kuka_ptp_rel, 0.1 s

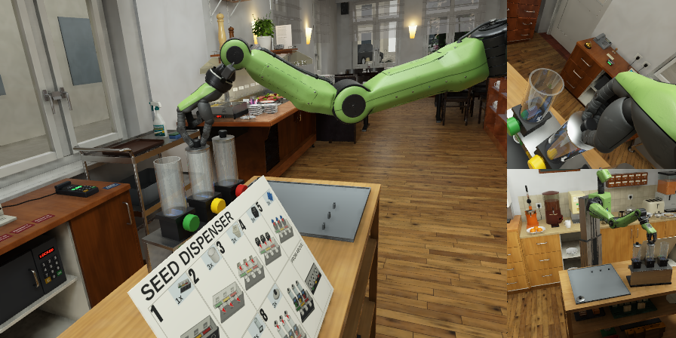R joints 69 15 53 -84 10, 741 -330 331, 3 0 -100, 93 -37 3, 11, tips 14 33 123, 24 59 125, 7 58 125, -10 43 56. Torso joints 822. Base. Camera 795 521 519, -20 -93 -30, -97 24 -8

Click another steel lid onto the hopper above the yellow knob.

PTP_REL {A1 0.19, A2 0.02, A3 0.85, A4 -0.98, A5 -0.06}
GRIP(0.0)
